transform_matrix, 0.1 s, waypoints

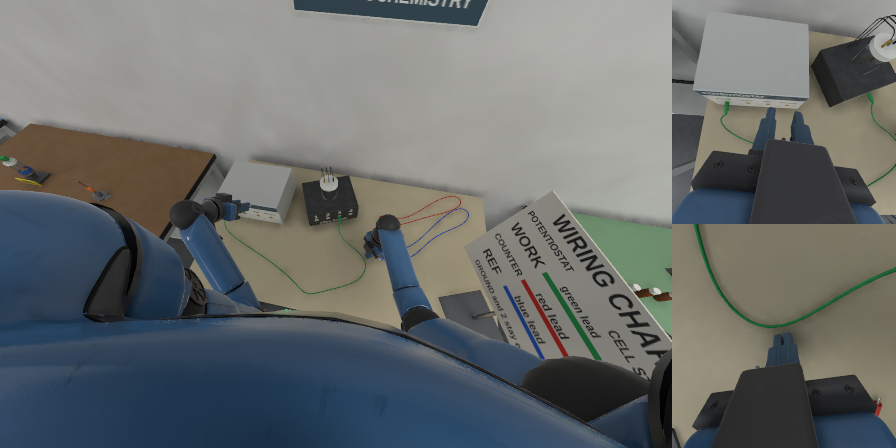R 453 -46 14, -11 14 -98, 78 63 0, 2. L 443 424 239, 66 -6 -75, -8 -100 0, 24. Base. Camera 94 14 882, 47 11 -87, 22 -98 0
right matrix: -0.618 0.779 -0.108 0.453 0.767 0.627 0.135 -0.046 0.173 0.001 -0.985 0.014; gripper: 0.002
left matrix: 0.749 -0.083 0.657 0.443 -0.062 -0.997 -0.055 0.424 0.660 0.001 -0.752 0.239; gripper: 0.024
base: 0.000 0.000 0.000

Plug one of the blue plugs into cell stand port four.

right matrix: -0.625 0.773 -0.108 0.453 0.761 0.634 0.136 -0.045 0.174 0.003 -0.985 0.014; gripper: 0.024
left matrix: 0.754 -0.079 0.652 0.443 -0.061 -0.997 -0.050 0.425 0.654 -0.003 -0.757 0.239
